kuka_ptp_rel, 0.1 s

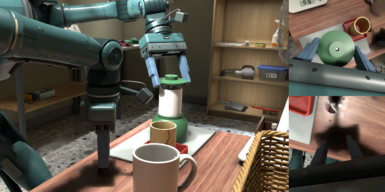R joints 95 47 -106 111 -92 76 -132, 420 -190 38, 0 0 -100, 27 -96 0, 45. L joints 98 29 -94 96 87 -61 20, 531 12 163, 32 -38 -87, -76 -65 0, 80. Torso joints 289. Camera 618 -770 318, -19 95 -24, 98 20 2

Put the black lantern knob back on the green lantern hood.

R: PTP_REL {A1 -0.26, A2 -0.12, A3 -0.12, A4 -0.19, A5 -0.21, A6 -0.22, A7 -0.01}
R: GRIP(42.8)
L: PTP_REL {A1 -0.21, A2 -0.03, A3 -0.06, A4 -0.08, A5 -0.16, A6 0.14, A7 -0.04}
L: GRIP(76.0)
